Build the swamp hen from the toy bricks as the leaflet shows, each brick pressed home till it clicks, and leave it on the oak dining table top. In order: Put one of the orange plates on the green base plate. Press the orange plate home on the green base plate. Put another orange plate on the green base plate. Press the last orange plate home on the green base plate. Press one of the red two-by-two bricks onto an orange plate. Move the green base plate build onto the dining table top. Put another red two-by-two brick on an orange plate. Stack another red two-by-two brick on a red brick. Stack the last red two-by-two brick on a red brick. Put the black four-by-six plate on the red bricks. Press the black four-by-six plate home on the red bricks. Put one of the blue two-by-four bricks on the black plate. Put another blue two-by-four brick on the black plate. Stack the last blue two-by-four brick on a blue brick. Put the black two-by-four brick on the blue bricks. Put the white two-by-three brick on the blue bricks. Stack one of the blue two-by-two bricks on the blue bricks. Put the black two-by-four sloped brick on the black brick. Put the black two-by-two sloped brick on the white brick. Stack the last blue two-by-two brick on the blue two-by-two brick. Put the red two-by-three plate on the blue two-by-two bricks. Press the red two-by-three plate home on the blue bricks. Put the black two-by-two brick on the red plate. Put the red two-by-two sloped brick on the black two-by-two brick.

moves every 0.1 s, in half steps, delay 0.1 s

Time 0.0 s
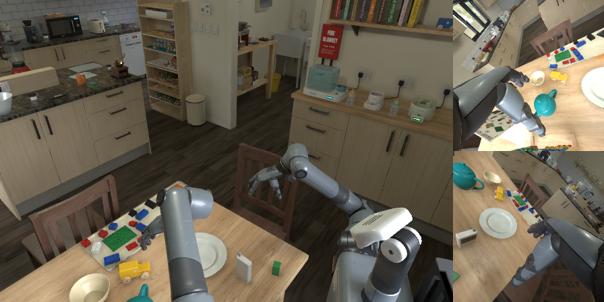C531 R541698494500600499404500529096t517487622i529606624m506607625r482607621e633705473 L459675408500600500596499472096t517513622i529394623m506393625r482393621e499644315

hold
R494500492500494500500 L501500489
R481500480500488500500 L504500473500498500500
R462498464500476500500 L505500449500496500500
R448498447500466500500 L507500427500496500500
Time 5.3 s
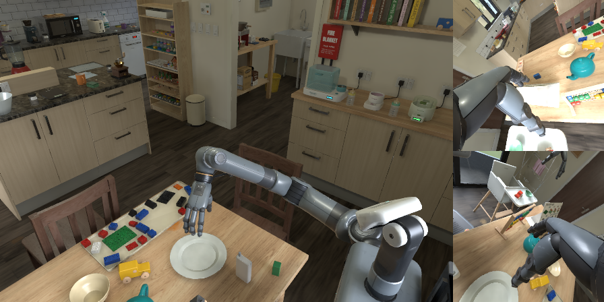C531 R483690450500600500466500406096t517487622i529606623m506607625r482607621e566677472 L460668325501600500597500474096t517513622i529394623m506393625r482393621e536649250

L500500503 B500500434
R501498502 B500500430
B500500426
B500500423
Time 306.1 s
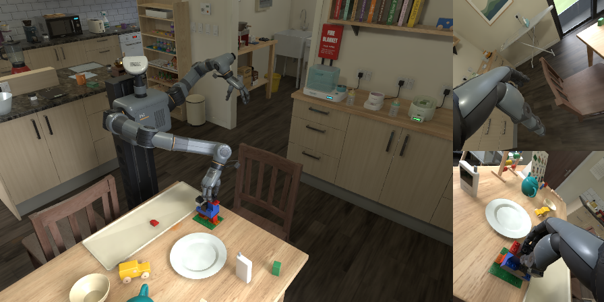C531 R485735533500600500440500420025t517527623i525568625m506568624r486543556e411670561 L516668669500600500409500541096t517513622i529394623m506393625r482393621e455650754

hold
hold
R499504498500498500500
hold
R497502497
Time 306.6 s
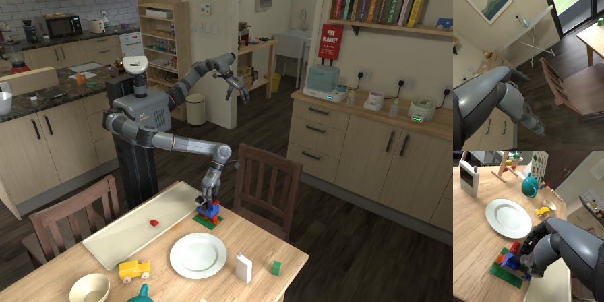C531 R485736533500600500441500420025t517527623i525568625m506568624r486543556e411670561 L516668669500600500409500541096t517513622i529394623m506393625r482393621e455650754

hold
R497502497
hold
R499502498
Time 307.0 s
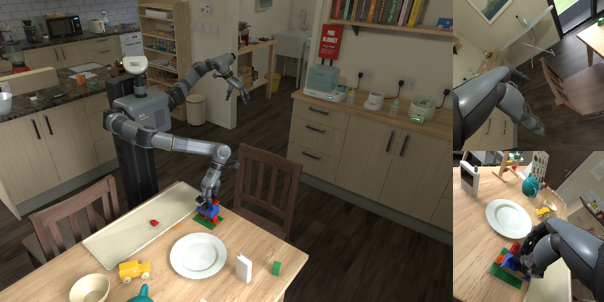C531 R485736532500600500441500419025t517526623i525568625m506568624r486543556e410670560 L516668669500600500409500541096t517513622i529394623m506393625r482393621e455650754

R499504498t507538484i498479493m500481492
R499510498
R499516498
R500524500
R502530499
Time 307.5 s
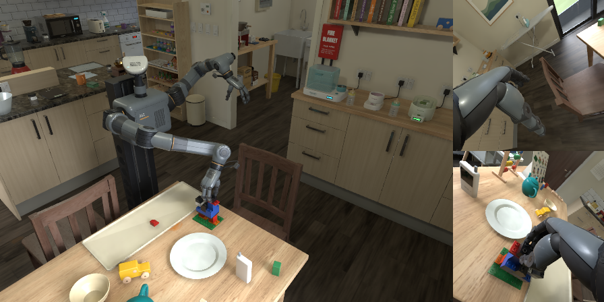C531 R485736532501600500441500419025t517526624i525568625m506568624r486543556e410670560 L516668670500600500409500541096t517513622i529394623m506393625r482393621e455650754

R500528497
R499530498t504538484
hold
R500530497
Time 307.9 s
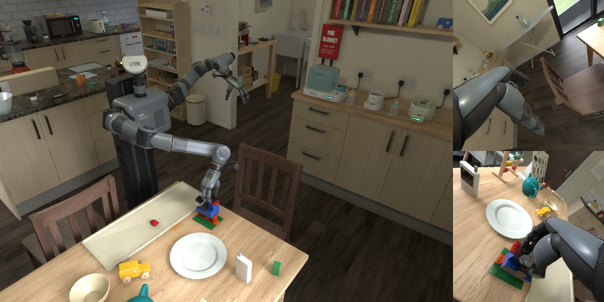C531 R485737532501600499441500419025t517526624i525568625m506568624r486543556e410671561 L515668670500600499409501541096t517513622i529394623m506393625r482393621e455650754

hold
hold
R499516498t502520494i499489497m500491497
R499502498t501500500i500499500m500499500
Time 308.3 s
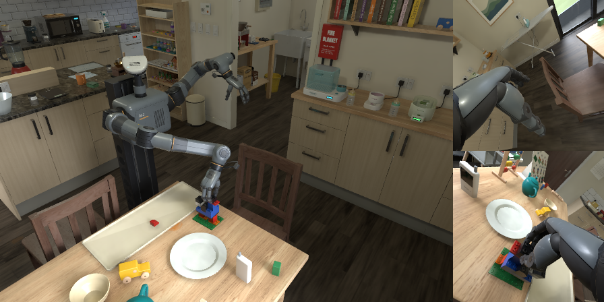C531 R485737532501600499441500419025t517526624i525568625m506567624r486543556e411671561 L515668670500600499409501541096t517513622i529394623m506393625r482393621e455650754

R499500498t500499500i500501500m500501500e499492498
R500500500t500499500i500502500m500502500e501494502
Rt500500499i500503500m500502500e503494503
R500498500t500499500i500503500m500503500
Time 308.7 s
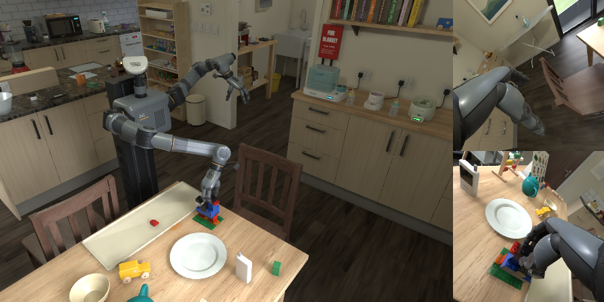C531 R485737532500600500441500419030t517523624i526569625m506569624r486543556e410670560 L516668669500600500409500541096t517513622i529394623m506393625r482393621e455650754

R500482500t500494500i501506500m500507500r500498504
R497464500500498500500t500496500i500504500m500505500r500499505
R486446499500494500500t500495500i500505500m500506500r500499505
R469440497500486500500i500502500m500502500r500499506
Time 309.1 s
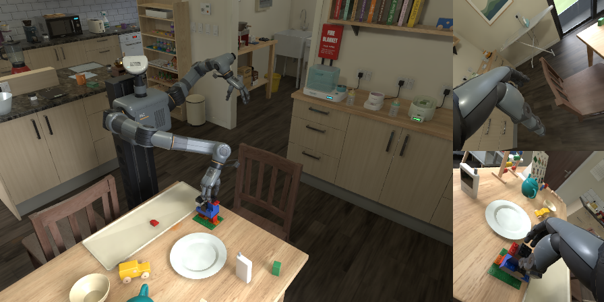C531 R485733532500600500441500419039t517519624i526574625m506575624r487542559e410668560 L516668669500600500409500541096t517513622i529394623m506393625r482393621e455649754

R445456493500468500500
R423484491500452500500r500499504
R406498490500442500500e370460431
R394504492501436502500
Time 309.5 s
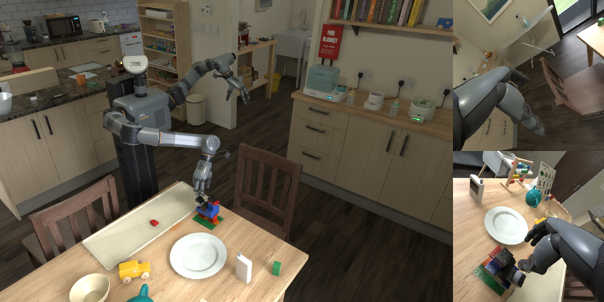C531 R474724531501600500461500408044t517517624i526576625m506577624r487541565e394659548 L516668669500600500409500541096t517513622i529394623m506393625r482393621e455649754

R391512494501434502500r500500501
R394524494501436502500
R400538495501440502500
R406552493500444500500
